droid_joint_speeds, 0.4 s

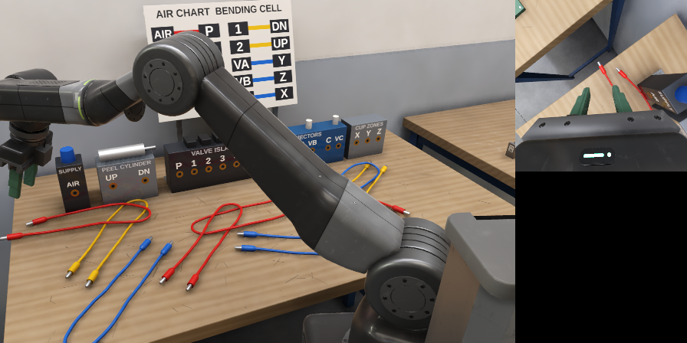R joints -66 62 34 5 65 -14, 427 693 149, 7 33 -94, 98 -20 0, 41. Torso joints 478. Base. Camera -433 259 642, 88 -6 -48, -6 -100 2

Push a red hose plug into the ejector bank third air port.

[0.13, 0.54, -0.68, 0.52, 0.14, -1.16, 0.75, 0.000, 0.000, 0.000, 0.000]
